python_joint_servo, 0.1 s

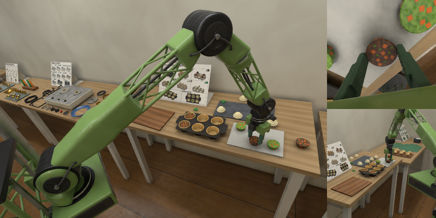R joints 11 58 92 0 29 -6, 920 -171 38, 0 0 -100, -9 -100 0, 56. Torso joints 816. Base. Camera 264 -588 822, 32 75 -58, 85 -50 -18
arm.servo_j([0.197, 1.019, 1.612, 0.005, 0.512, -0.110])
arm.gripper.move(0.056)
torso.move(0.816)
base.move(0.000, 0.000, 0.000)

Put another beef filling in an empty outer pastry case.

arm.servo_j([0.196, 1.011, 1.615, 0.005, 0.517, -0.109])
arm.gripper.move(0.047)
